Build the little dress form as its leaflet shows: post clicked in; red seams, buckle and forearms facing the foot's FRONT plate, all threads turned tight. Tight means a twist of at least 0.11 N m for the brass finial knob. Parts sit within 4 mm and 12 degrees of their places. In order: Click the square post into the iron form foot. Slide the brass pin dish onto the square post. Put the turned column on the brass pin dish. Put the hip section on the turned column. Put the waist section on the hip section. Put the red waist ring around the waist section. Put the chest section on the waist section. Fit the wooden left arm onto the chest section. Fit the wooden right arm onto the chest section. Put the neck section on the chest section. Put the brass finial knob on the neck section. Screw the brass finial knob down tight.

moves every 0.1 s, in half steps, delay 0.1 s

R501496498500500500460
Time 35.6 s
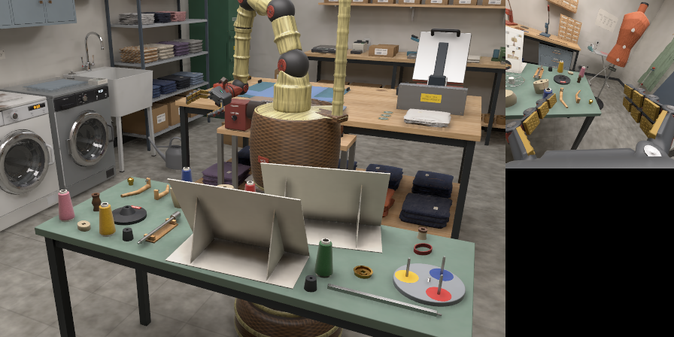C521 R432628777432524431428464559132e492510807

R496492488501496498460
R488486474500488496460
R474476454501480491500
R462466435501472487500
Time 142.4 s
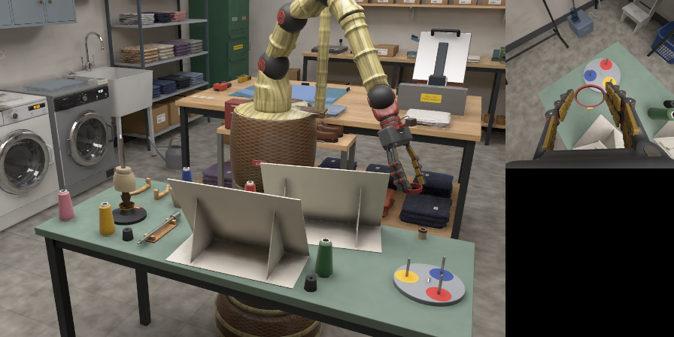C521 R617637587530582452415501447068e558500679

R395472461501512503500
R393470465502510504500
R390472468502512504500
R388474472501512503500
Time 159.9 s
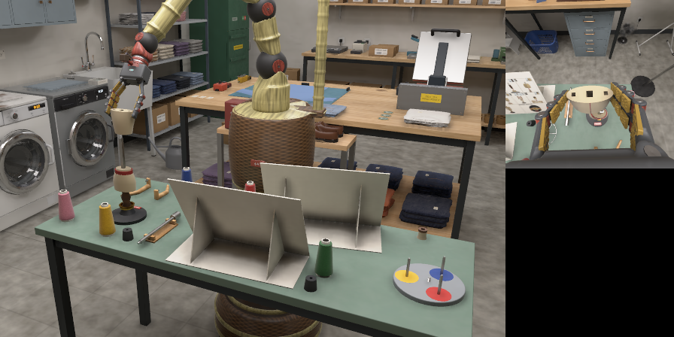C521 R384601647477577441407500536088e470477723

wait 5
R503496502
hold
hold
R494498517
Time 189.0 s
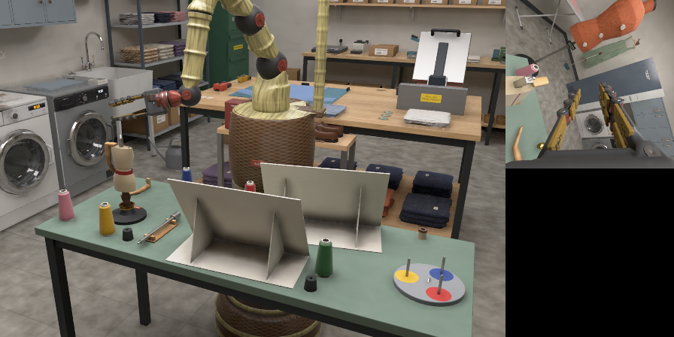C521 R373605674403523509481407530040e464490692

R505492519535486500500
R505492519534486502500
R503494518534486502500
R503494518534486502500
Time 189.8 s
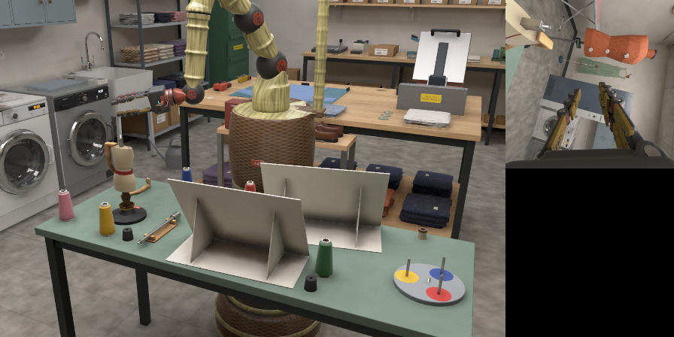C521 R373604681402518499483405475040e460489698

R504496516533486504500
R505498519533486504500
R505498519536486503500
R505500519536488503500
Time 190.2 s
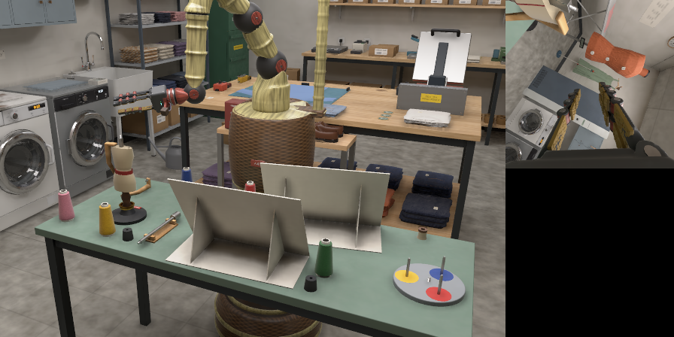C521 R374604685402517493489415449040e458489701

R506500518535488505500
R506498518534488506500
R506500518534486506500
R506500518534486506500
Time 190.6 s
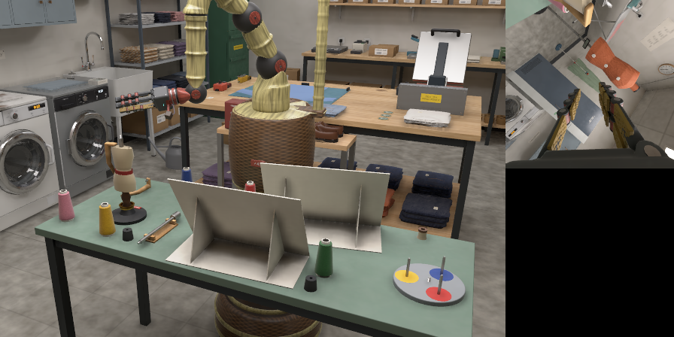C521 R374605688402516489497431427040e455490704

R505502519534488506500
R505502519534488506500
R506504518534488506500
R506502518534488506500
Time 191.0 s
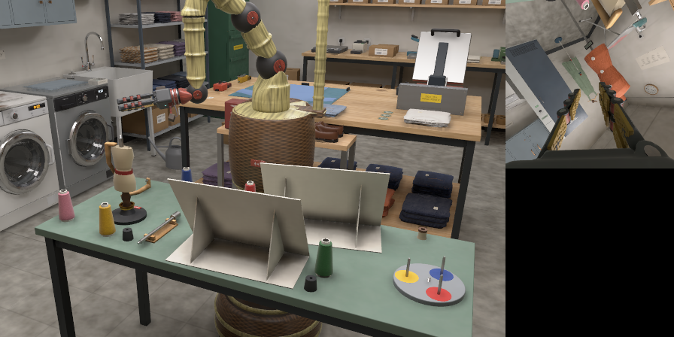C521 R375606692403515483508453412040e451491708

R505504515535488507500
R506504518535486507500
R506506518534486506500
R506506518533488508500
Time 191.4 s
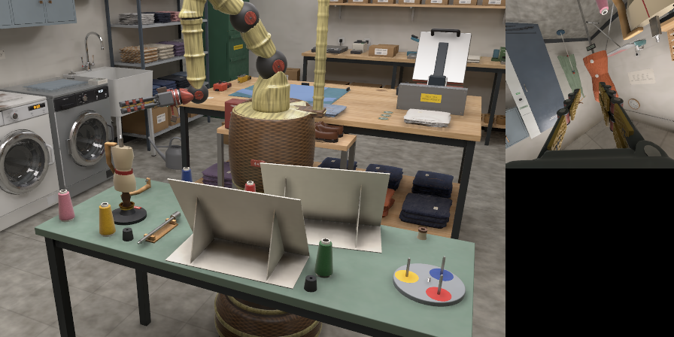C521 R375608695404516478519478404040e447492712

R507506519534488509500
R507508516534486509500
R507506516533486511500
R506508518531486510500
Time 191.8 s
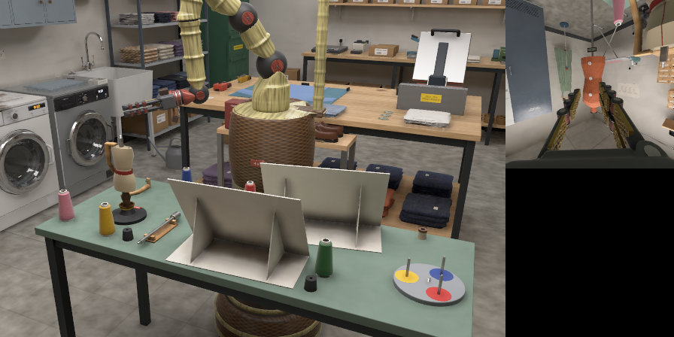C521 R376610699405516473529505404040e443494717

R506510518531486510500
R506510518533488511500
R507510516533488511500
R508510517534486509500
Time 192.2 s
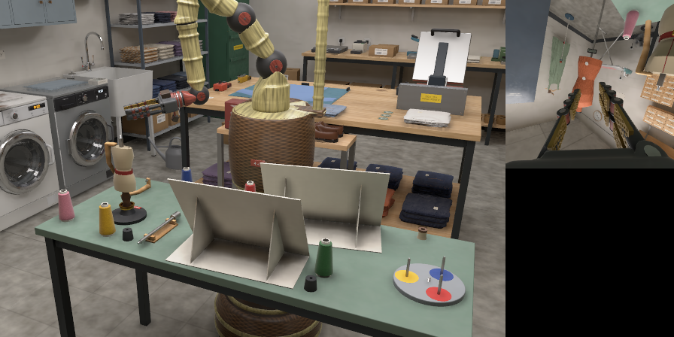C521 R377613702407516468536531412040e439497723

R508512517534486509500
R507512519533486511500
R507514516530486512500
R507514516530486512500
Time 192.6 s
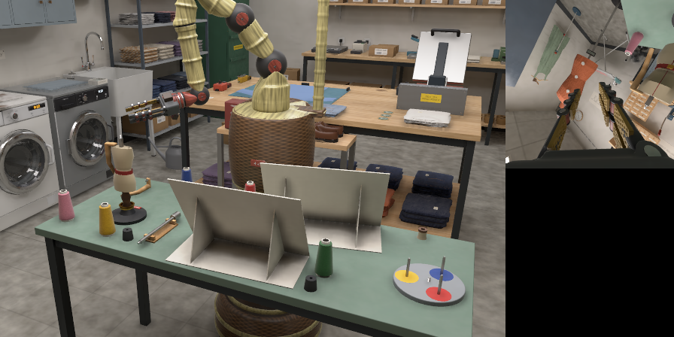C521 R378616706409518462541555428040e435499730

R507512516531486514500
R508512517531486514500
R508516517532486513500
R508518517532484513500
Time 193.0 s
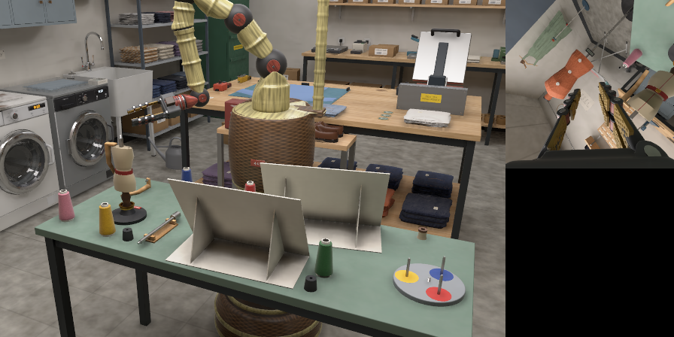C521 R379620709412519457541575448040e432503737

R508518517531484514500
R507516516531486514500
R507518516532486513500
R509520515532484513500
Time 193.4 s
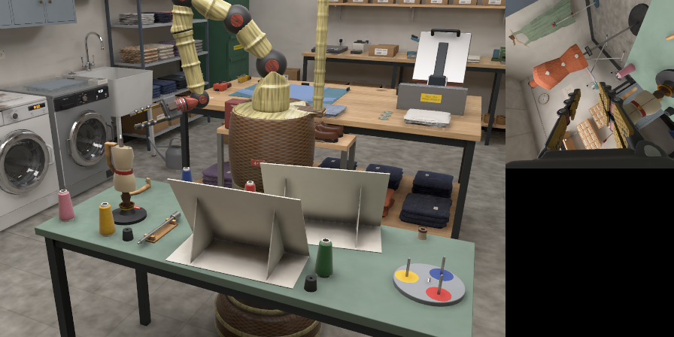C521 R380625712414521452537589472040e429506744

R510520518529484513500
R508520517528484515500
R507520516529484518500
R508522517529484518500
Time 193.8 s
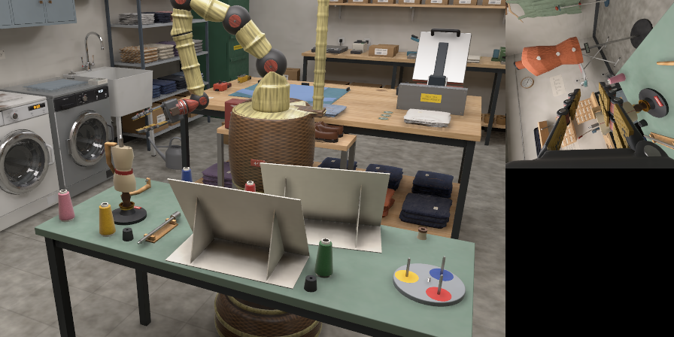C521 R381630716418523448528596498040e427510752

R509520515527484514500
R506512509516490508500
R502500504
hold
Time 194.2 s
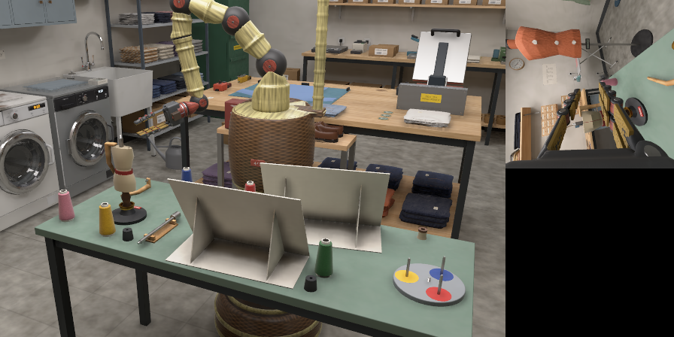C521 R382634718421525444519597515040e425513758

R503496499500500500500
R503498502502498501500
R505508510512492507500
R507518516524486515500
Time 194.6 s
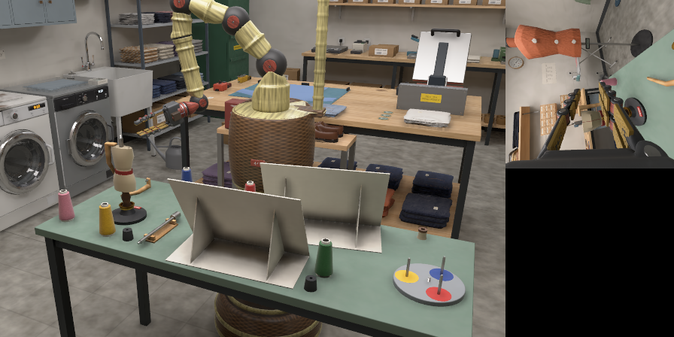C521 R382634718421525443518597518040e425513758

R508524517527484517500
R509526515530484516500
R512528515529484518500
R511526513526482518500
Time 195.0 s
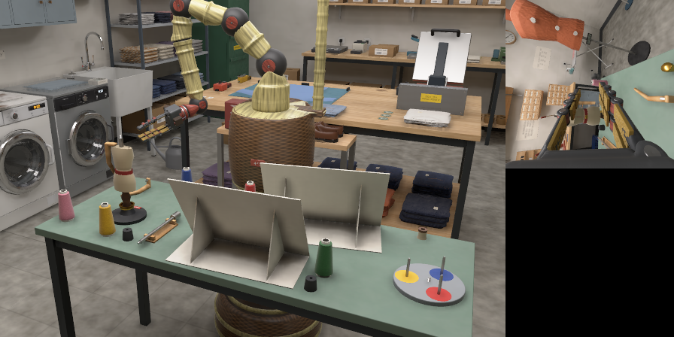C521 R383640721425528440503592539040e424517764

R508526517526482518500
R508528517526480518500
R511530516526480518500
R509530515526482518500
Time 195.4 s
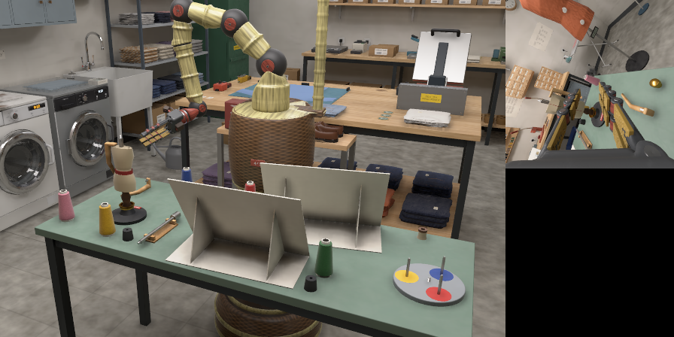C521 R385647724430530435483581556040e423522771

R509530515525482520500
R509530515525480520500
R509532515526480518500
R509532515526482518500
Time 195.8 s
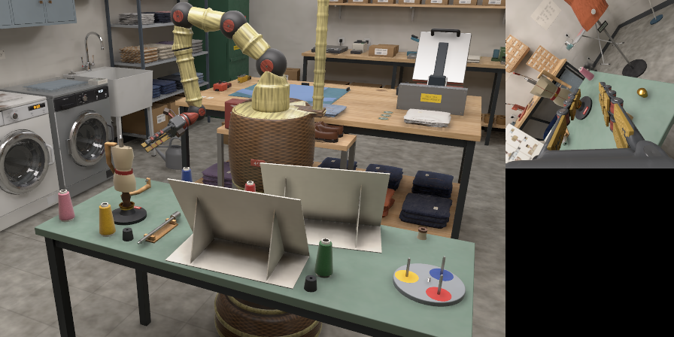C521 R386655728435533432463565566040e423528777

R511534516524480519500
R512534515522480521500
R509536515522480521500
R509534515522480521500
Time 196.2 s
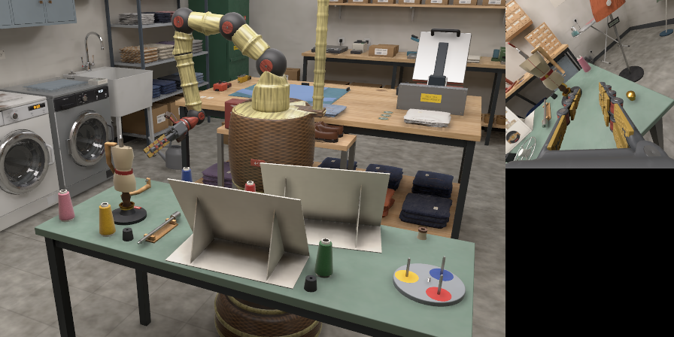C521 R388663731440536429444545570040e422534783

R509528512517482518500
R509522508513486513500
R505518508512488512500
R505518508512488512500
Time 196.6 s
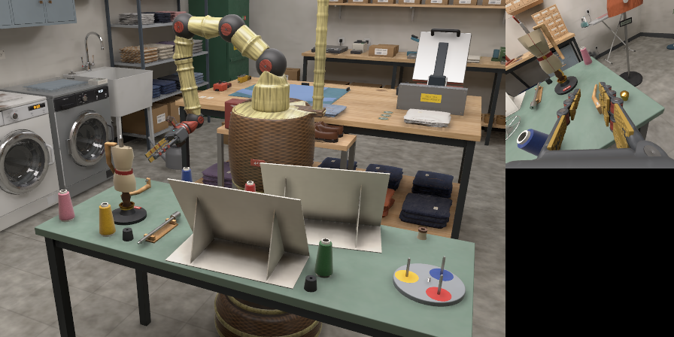C521 R390670733444537426431529566040e422539787

R506522509513488513500
R509524508515486514500
R511528509517484515500
R509530512518484516500
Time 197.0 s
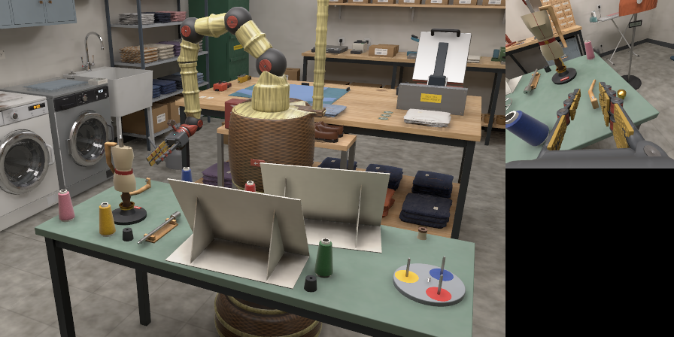C521 R391675735448539424422515561040e430543785

R507528511517484515500
R507520507513488510500
R507512504509494505500
hold
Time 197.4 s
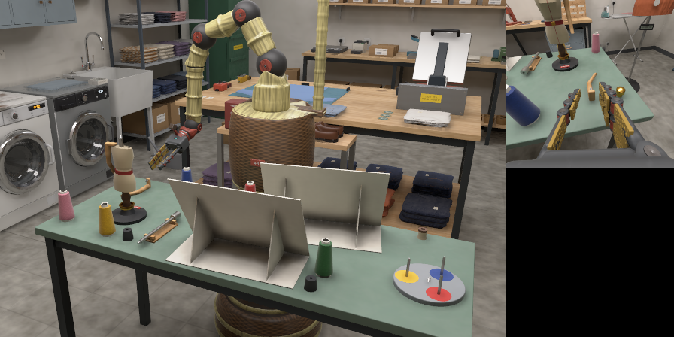C521 R392681737452542423415501553040e443549782

R502498501502500501500
hold
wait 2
R503496499
hold
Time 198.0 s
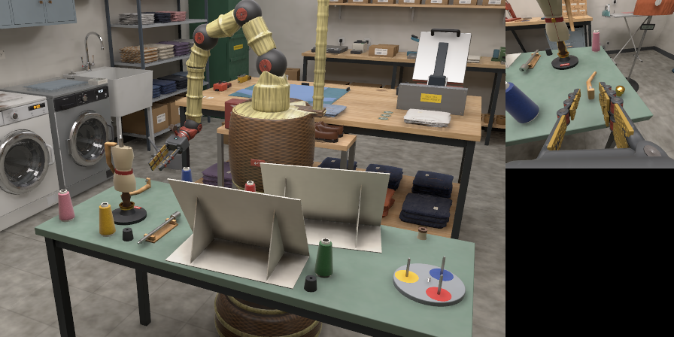C521 R392681737452543423415499553040e445550781

R502498497
hold
hold
hold
R497510493
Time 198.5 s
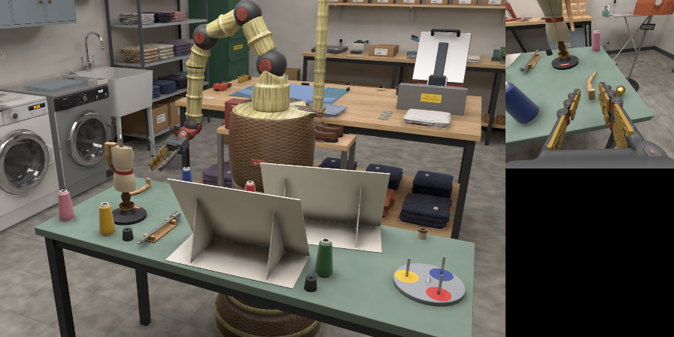C521 R392682737452543423415500553040e445550780

R489524487
R486534480
R484536481
R486538480500500500500
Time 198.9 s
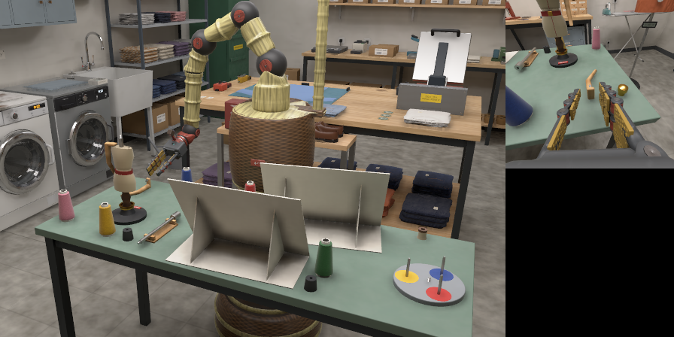C521 R389688734453542423415500552040e443555778

R486536480
R489532484500500500500
R492524486
R497512493
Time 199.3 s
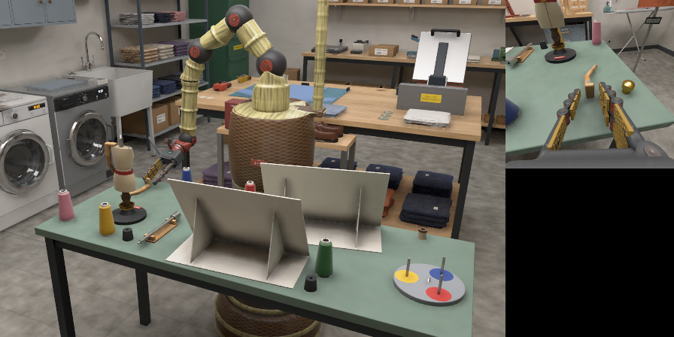C521 R386696729453542422414500552040e439564775

hold
R504502498501500498469
hold
Re512510496
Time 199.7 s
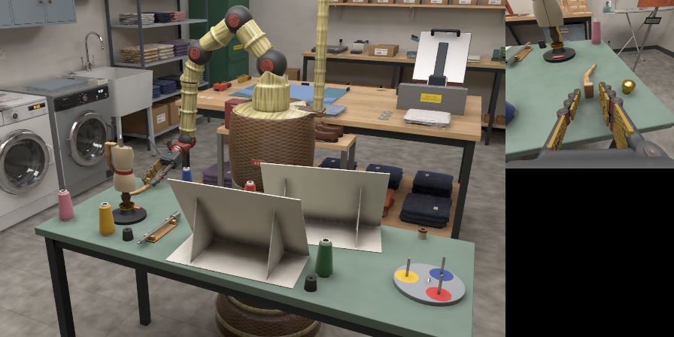C521 R385697729453542423415499552040e439565775

hold
hold
hold
hold
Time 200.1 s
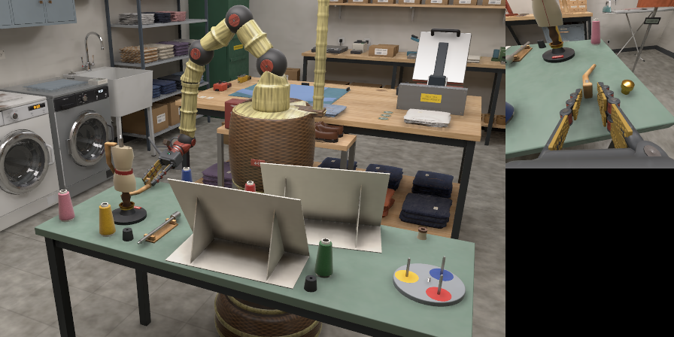C521 R385697729452542423415499552029e440566774

hold
hold
hold
hold
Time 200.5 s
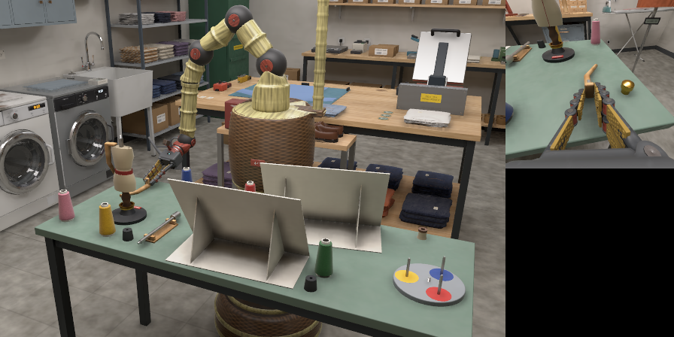C521 R385697729452542423415499552020e440566774

hold
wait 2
R508482498
R509458496
R503432499
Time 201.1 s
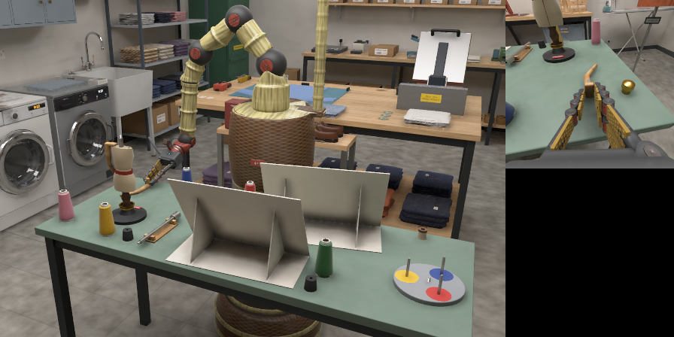C521 R386696729453542423415500552019e440564774

R503418499
R502404501
R502394501
R500388500
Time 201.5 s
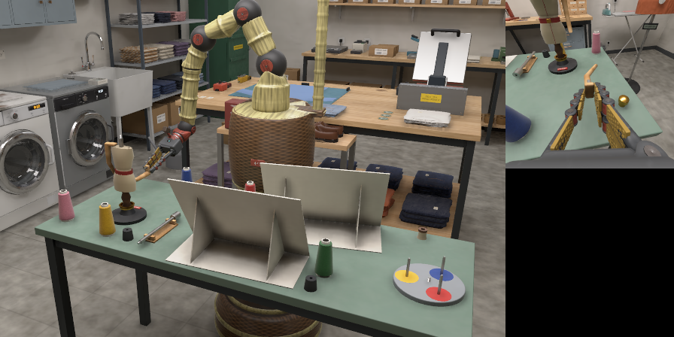C521 R386679729453543423415500553019e444548772

R501386498
R501388498
R503388499
R502388501
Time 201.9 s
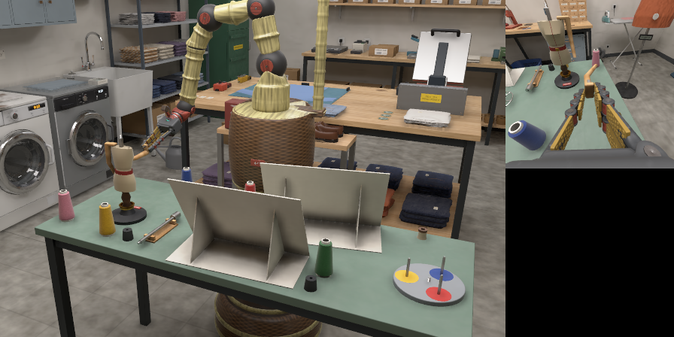C521 R386655729452543423415500553019e452527769

R502388501
R500388500
R500388500
R502388501
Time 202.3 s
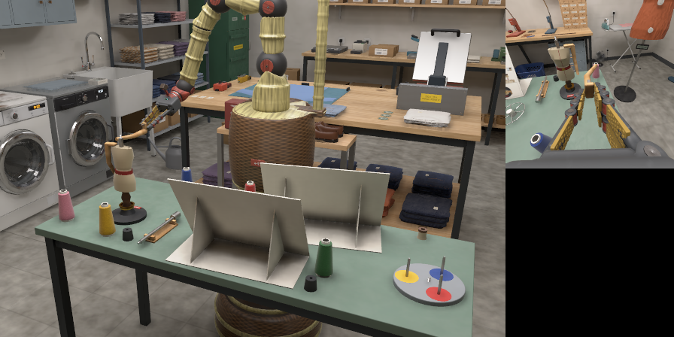C521 R386632728453543423415500553019e464509765

R502386501
R501386498
R502388497
R500392493496498495500
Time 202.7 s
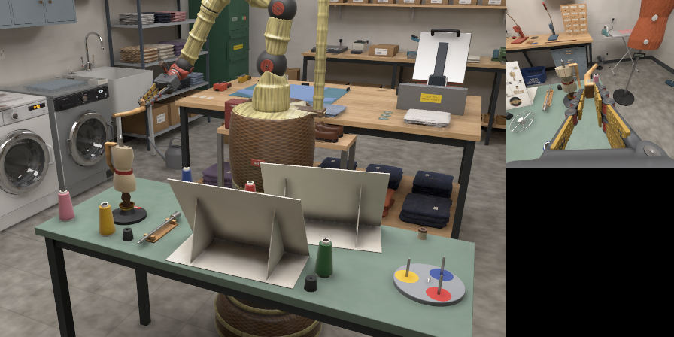C521 R386608728453543423415500552019e477494760

R498396487495498490500
R496410479494494480500
R495426474490492470500
R494440468490492466500
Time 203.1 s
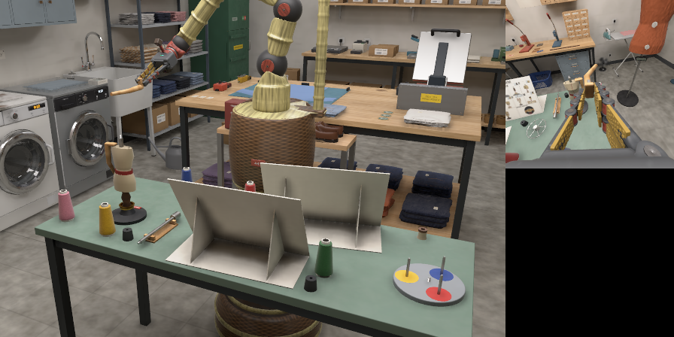C521 R386586725458545421414509551019e487484756

R493448465491494464500
R497452463494496464500
R499456464498496466500
R500460462498496466500
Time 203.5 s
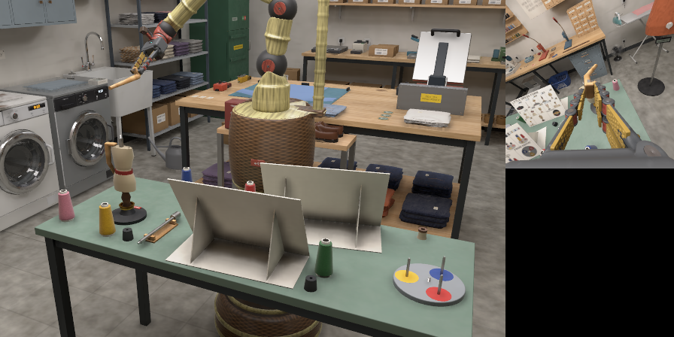C521 R384575717475550417418535546019e484480754

R500464462499496464500
R499470464503498464500
R499474464506500464500
R501478463507500465500
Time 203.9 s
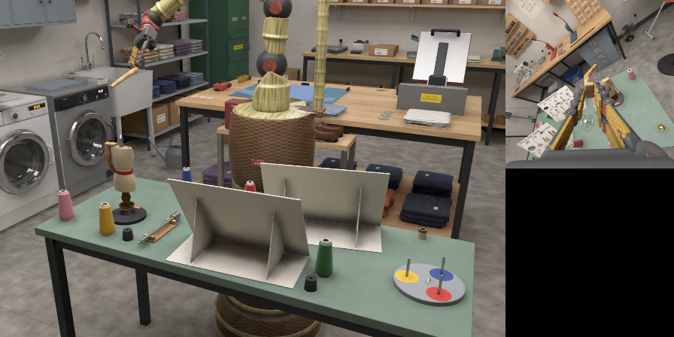C521 R383568709492556417430555544019e479478752

R501482463508500467500
R501486463509500466500
R502490462511502467500
R502496462514504469500
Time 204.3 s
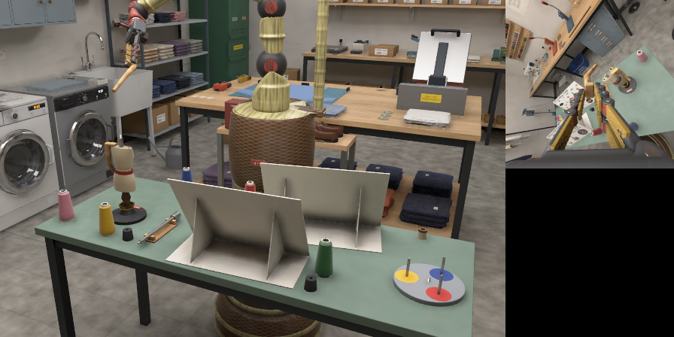C521 R383565700508562422447569549019e472478749

R504498463517504468500
R506502464519506469500
R507508462518506471500
R505514461520506475500
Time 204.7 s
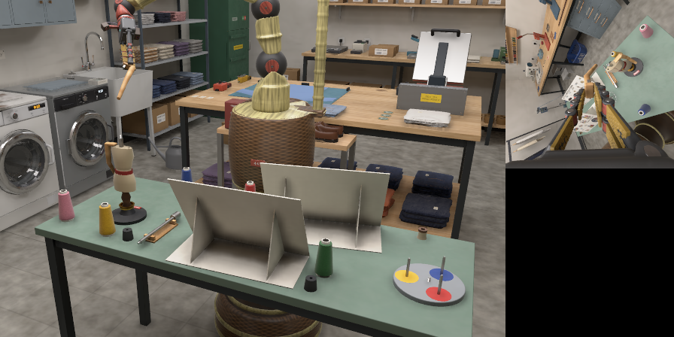C521 R383566691521568430466572560019e466480744

R505516461523508474500
R507520462525510475500
R508526460524510477500
R508530460524510480500
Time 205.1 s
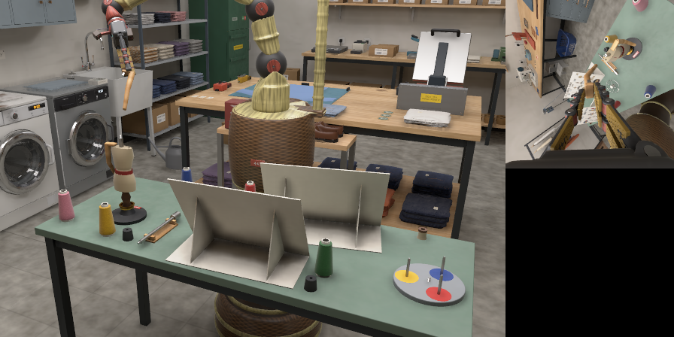C521 R383570683532574441484566574019e459483738

R510534461528512482500
R510538461529512483500
R510544461529512483500
R510548461530514485500
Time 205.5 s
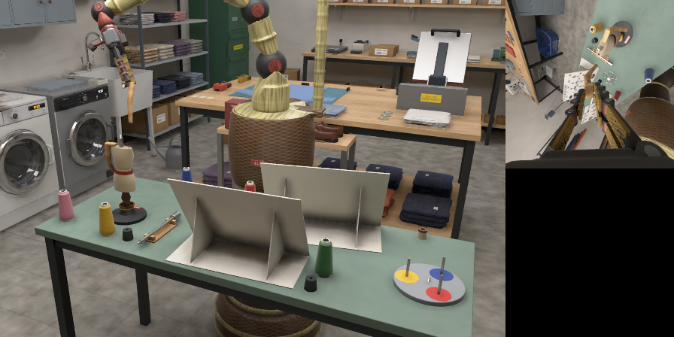C521 R384578673540580454500550587019e453487730

R511552462531516491500
R514556462530516493500
R514560462530516493500
R512564461531518495500
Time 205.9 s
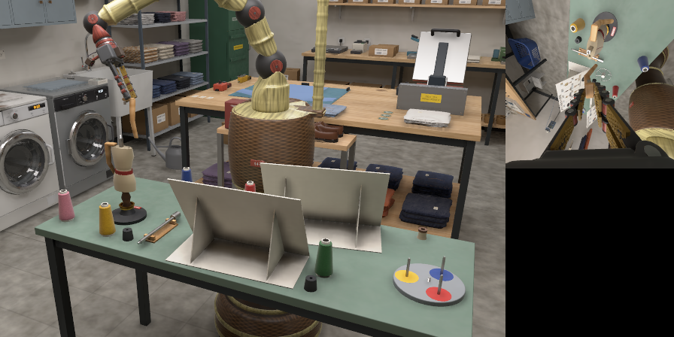C521 R386591664543585469514527595019e448493721

R512568461532518498500
R513568463528518501500
R513562468525516501500
R511550474521514501500
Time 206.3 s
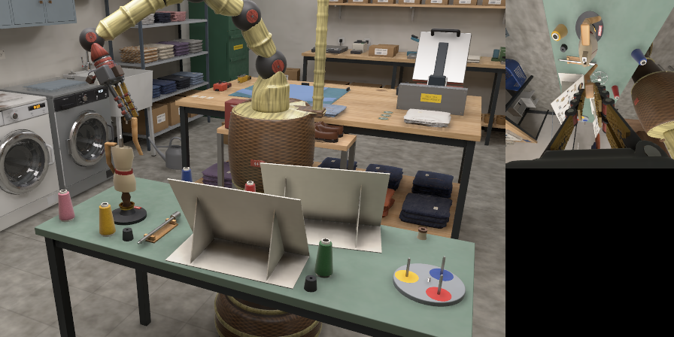C521 R388607655543589485527504596019e444500710

R510538483515510502500
R505526491508506502500
R504520498
R504516500
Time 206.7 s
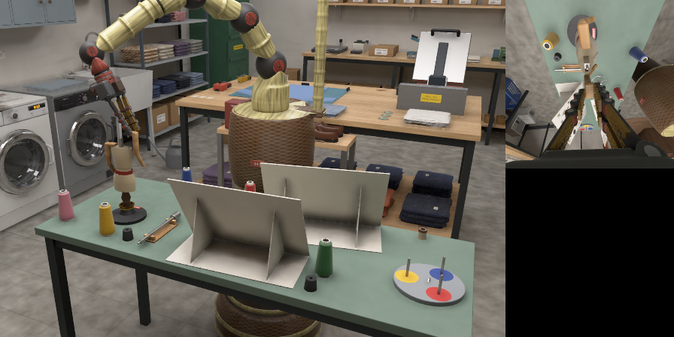C521 R389616651541591493535492593019e443505704

R504514500500500500500
Re479498485
R502500501502500501500
hold
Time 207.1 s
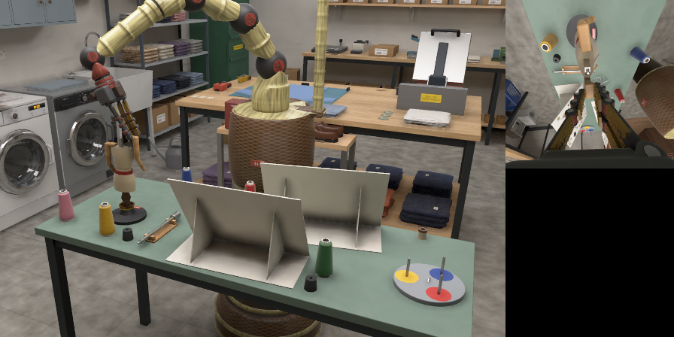C521 R390620651541591493535492593019e442507703

R503496502e481492489
Re481492489
Re481492489
Re481492489
Re481492489
Re481492489
Re481492489
Re481492489
Re481492489
Re481492489
Re481492489
hold
R505496503
Re481488489
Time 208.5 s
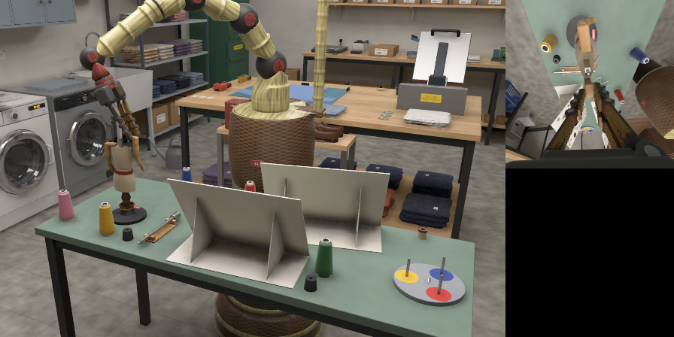C521 R389620651541591493535491593019e442507703

Re481490489
Re480490487
Re480490487
Re480490487
Re480488487
R502498501
R497502501499500497500
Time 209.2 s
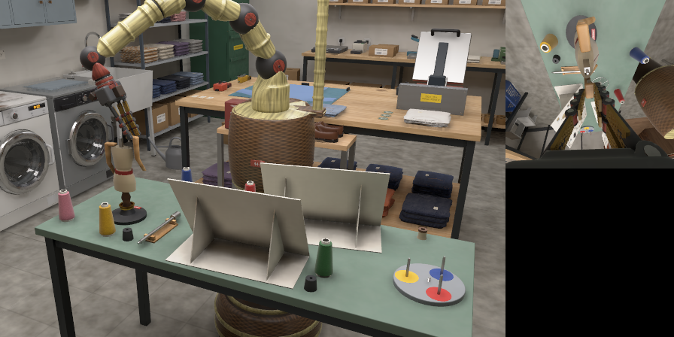C521 R390620651541591493535491593019e442507703

R497506501498500496500
R497510501
R501512503
R503512502
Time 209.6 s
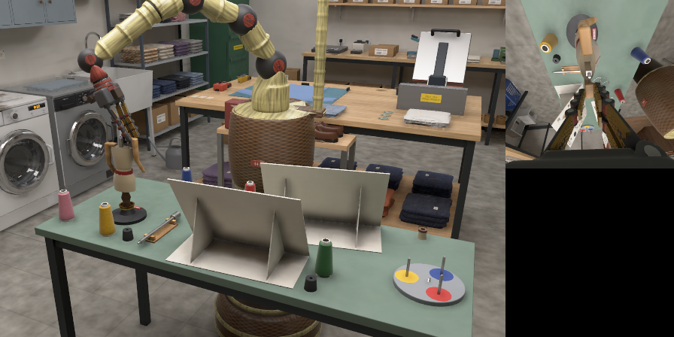C521 R388622651543590492535491593019e440509703

R504510500
R503508502
R503506502
R503502502
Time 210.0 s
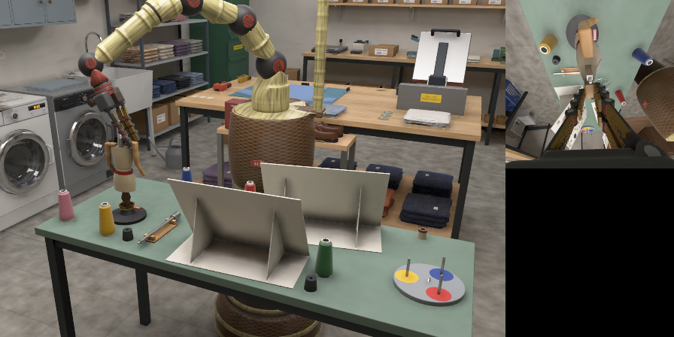C521 R389625651543590492535491593019e439511702

R503502502
R503502502
R503502502
hold
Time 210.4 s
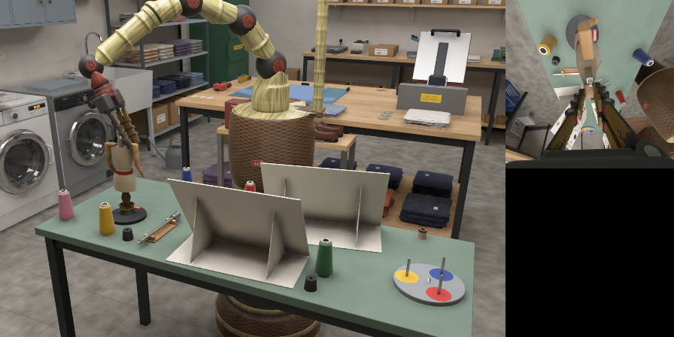C521 R389627651543590492535491593019e439511702

hold
hold
R502498501500498500500
R500500500500494500500
R497498498500494500500
